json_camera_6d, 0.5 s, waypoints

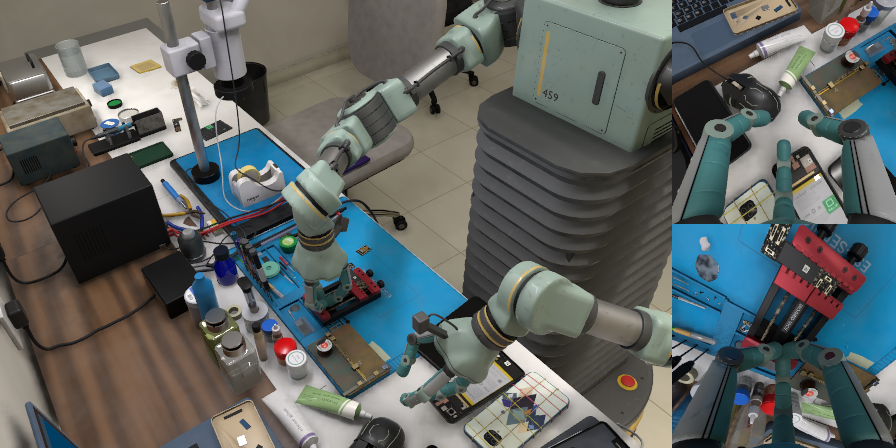R -20 140 1086, 7 76 64, 55 50 -66, 0, tips 0 -10 144, 7 2 143, -6 2 142. L 116 242 895, -59 62 51, -42 -78 46, 38, tips 0 27 147, 23 -13 147, -23 -13 147. Camera 844, -7 -76 -64
{"right": {"position": [-0.020, 0.140, 1.086], "rotation": [0.830, -0.404, 0.383, 0.552, 0.505, -0.664], "gripper": 0.000, "thumb": [0.000, -0.010, 0.144], "index": [0.007, 0.002, 0.143], "middle": [-0.006, 0.002, 0.142]}, "left": {"position": [0.116, 0.242, 0.895], "rotation": [-0.687, -0.058, -0.724, -0.423, -0.779, 0.463], "gripper": 0.038, "thumb": [0.000, 0.027, 0.147], "index": [0.023, -0.013, 0.147], "middle": [-0.023, -0.013, 0.147]}}

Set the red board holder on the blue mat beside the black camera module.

{"right": {"position": [-0.018, 0.123, 1.076], "rotation": [0.832, -0.400, 0.385, 0.550, 0.510, -0.661], "gripper": 0.028, "thumb": [0.000, -0.031, 0.148], "index": [0.026, 0.015, 0.148], "middle": [-0.026, 0.015, 0.148]}, "left": {"position": [0.116, 0.242, 0.895], "rotation": [-0.688, -0.063, -0.723, -0.418, -0.780, 0.465], "gripper": 0.038, "thumb": [0.000, 0.027, 0.147], "index": [0.023, -0.013, 0.147], "middle": [-0.023, -0.014, 0.147]}}
